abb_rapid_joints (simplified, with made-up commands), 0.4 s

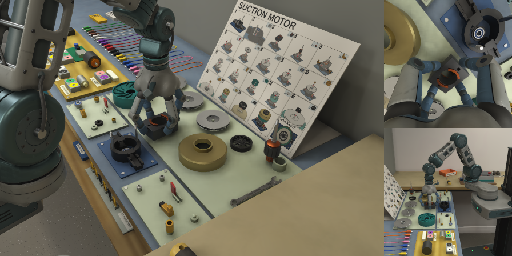R joints 62 -75 23 113 0 45 -70, 489 -63 842, 0 0 -100, 11 99 0, 54, tips 0 -36 158, 47 0 157, 0 37 158, -47 0 158. Torso joints 542. Base. Camera 22 -642 1349, 58 57 -58, 71 -71 1
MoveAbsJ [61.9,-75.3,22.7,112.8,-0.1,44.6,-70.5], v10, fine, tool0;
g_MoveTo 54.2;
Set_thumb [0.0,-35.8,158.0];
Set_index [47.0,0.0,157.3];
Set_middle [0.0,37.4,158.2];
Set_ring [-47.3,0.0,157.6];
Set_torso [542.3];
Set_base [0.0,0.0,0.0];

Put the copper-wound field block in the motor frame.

MoveAbsJ [61.9,-75.3,22.0,112.8,-0.1,45.3,-70.4], v10, fine, tool0;
g_MoveTo 36.9;
Set_thumb [0.0,-14.3,149.0];
Set_index [15.0,0.0,146.3];
Set_middle [0.0,6.4,143.2];
Set_ring [-14.3,0.0,146.6];
